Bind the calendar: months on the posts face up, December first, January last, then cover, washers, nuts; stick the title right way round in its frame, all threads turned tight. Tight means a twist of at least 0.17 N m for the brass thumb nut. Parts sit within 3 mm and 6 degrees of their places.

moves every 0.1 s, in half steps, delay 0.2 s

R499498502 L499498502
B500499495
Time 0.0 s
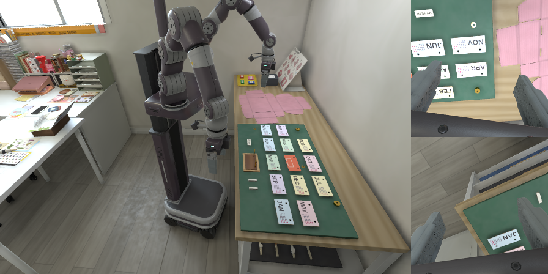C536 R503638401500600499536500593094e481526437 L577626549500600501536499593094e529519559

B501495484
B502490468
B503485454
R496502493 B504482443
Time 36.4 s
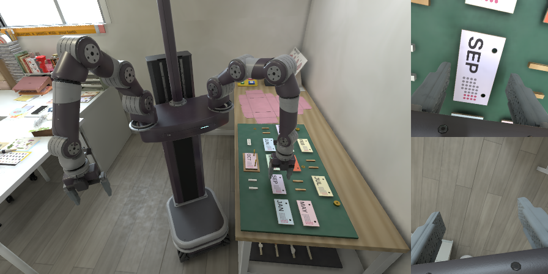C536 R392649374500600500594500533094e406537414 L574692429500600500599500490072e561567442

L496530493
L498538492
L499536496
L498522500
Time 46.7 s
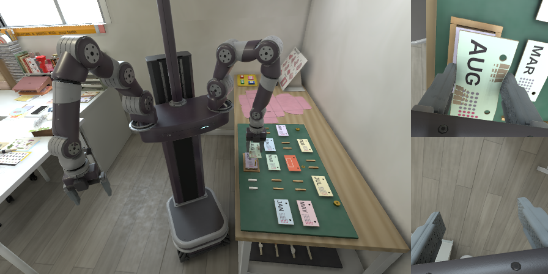C536 R392649374500600500594500533094e406537414 L549684467501600500599499489058e555558464

Le378508577
Le375502581
L500498502e375502581
Le374502579
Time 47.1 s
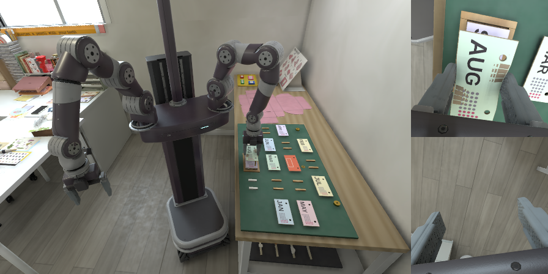C536 R393649374500600500594500533094e406537414 L548687466500600499599500489058e556560463

Le374502579
Le374502579
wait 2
L503504503
L503510505
L503514503
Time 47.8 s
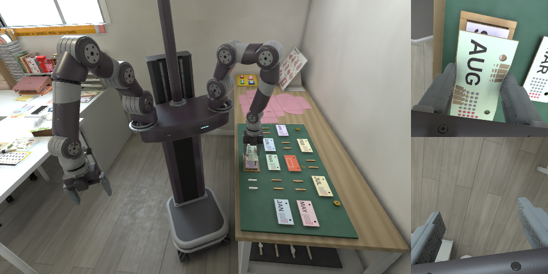C536 R392649374500600500594500533094e406537414 L548687467500600499599500490058e557560463

L500518502
L500526502
L500532502
L500530500
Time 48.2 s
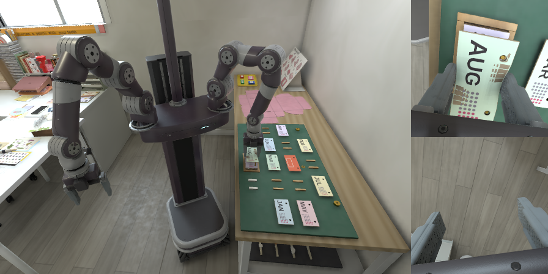C536 R392649374500600500594500533094e406537414 L549692467500600499599500490058e559565462

L500522500500500500515
L500510502
L498502502
hold
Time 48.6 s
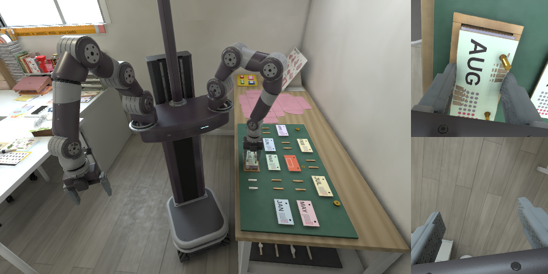C536 R393649374500600500594500533094e406537414 L549697467500600499599500490073e561571461

hold
hold
L500482502
L502462500
L511440495
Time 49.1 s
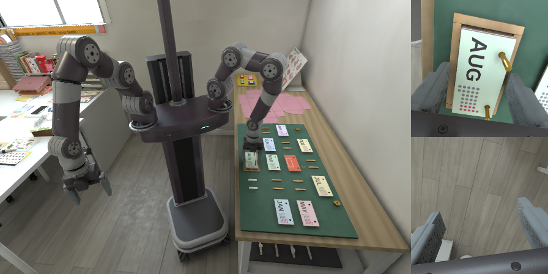C536 R393649374500600500594500533094e406537414 L548696467500600499599500490073e560569461

L526430486
L555452469
L580484455
Re500500502 L586500454e534502480
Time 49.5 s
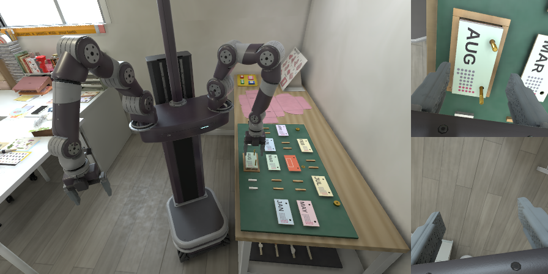C536 R392649374500600500594500533094e406537414 L553684464500600499599500489073e556556464

Re501500504 L581502457e551504470
L564502465
L544504476
L531502483
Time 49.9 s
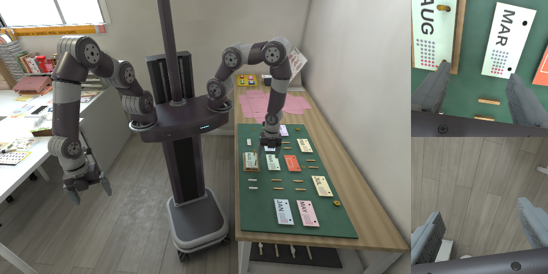C536 R393649374500600500594500533094e406537414 L571684454500600500599500489073e565557459

L526500488499500496500
L517502494
Le520500487
L500500502e531496483
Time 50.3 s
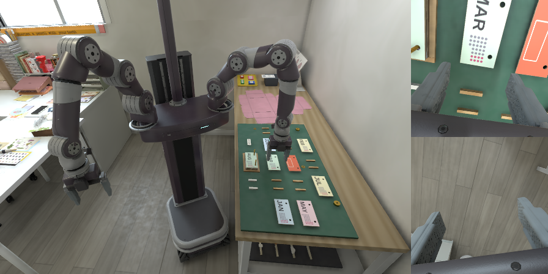C536 R392649374500600500594500533094e406537415 L578685451501600500599499489073e566559458

Le531494483
Le531494483
Le531494483
Le531494483
Le531494483
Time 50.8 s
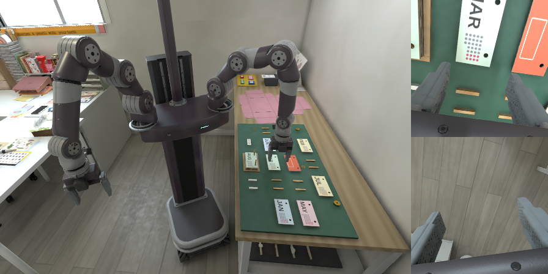C536 R393649374500600500594500533094e406537415 L578685450501600500599499489073e566559458

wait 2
L511500495
L526500486
L545504473
L565508461498500500500
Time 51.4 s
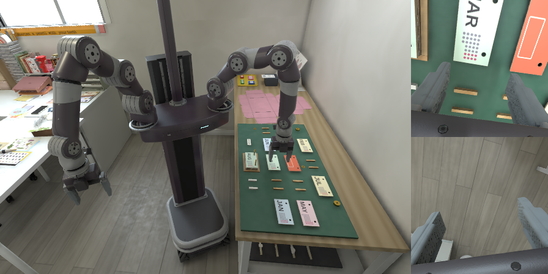C536 R393649374500600500594500533094e406537415 L581685449501600500599499489073e567560457

L576510456
L582510453
L582510453
L582510453498500500500
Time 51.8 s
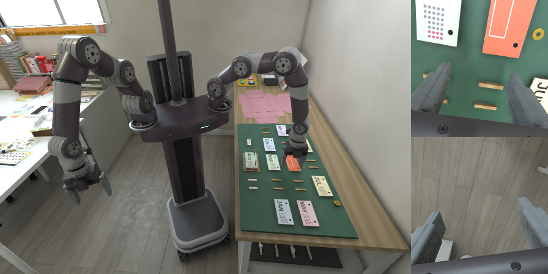C536 R393649374500600500594500533094e406537415 L597688439500600500599500489073e572567455

L580510453
L578508454
L567508460
L553506470
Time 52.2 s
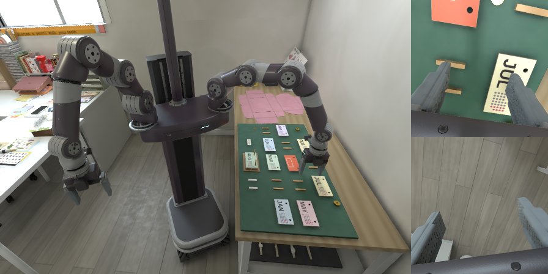C536 R393649374500600500594500533094e406537415 L615690428500600500599500490073e577579452

L536504480
L520500489
L509498496
hold
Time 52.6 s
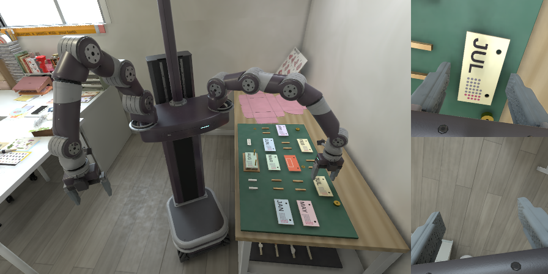C536 R393649374500600500594500533094e406537415 L624692423500600500599500490073e579588451

hold
hold
L498514498
L497532495
L497540495
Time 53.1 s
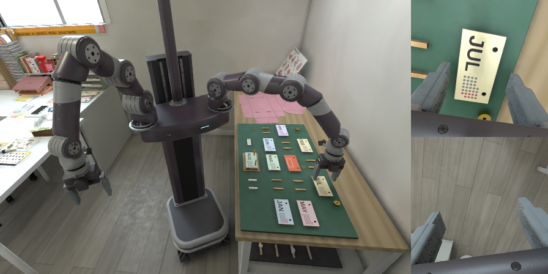C536 R393649374500600500594500533094e406537415 L624692423501600500599499490073e579590450

L499538496
L498524498
L498508500500500500485
L498500500
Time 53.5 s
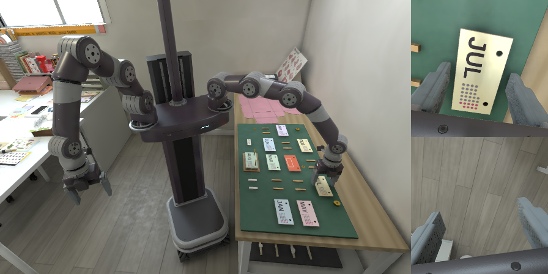C536 R393649374500600500594500533094e406537415 L624701422500600500599500490073e579597450

L498498498
hold
hold
hold
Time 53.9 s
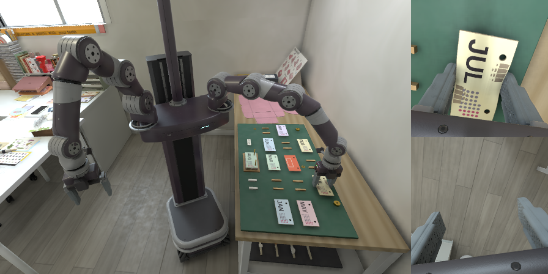C536 R393649374500600500594500533094e406537415 L624701421500600500599500490058e579598449

L498494502
L498482502
L491468506
L466460522
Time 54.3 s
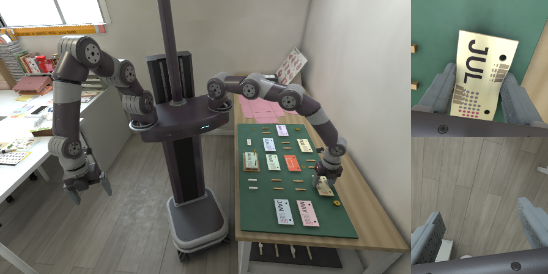C536 R393649374500600500594500533094e406537415 L624701421500600500599500490058e579596449

L438458536
L421466548
L412476555
L408482557
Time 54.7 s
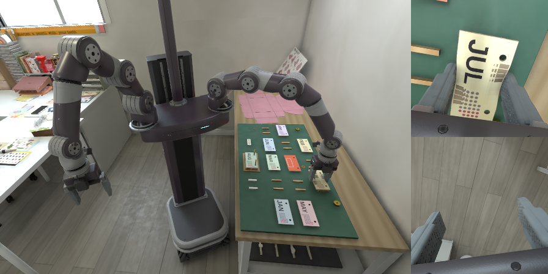C536 R393649374500600500594500533094e406537415 L615693427501600500599499490058e576579451

L408484555
L406484556
L408482557
L408482557
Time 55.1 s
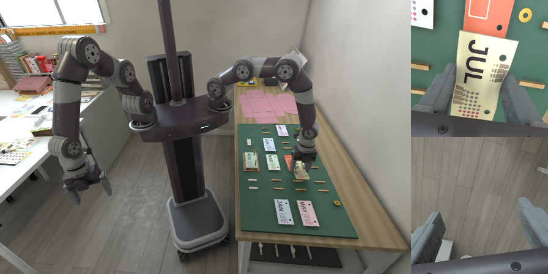C536 R393649374500600500594500533094e406537415 L595689439501600499599499490058e570566455

L406484558
Re500500502 L406486558502500502500e483470508
L406488558e485478507
L408492555e488488509
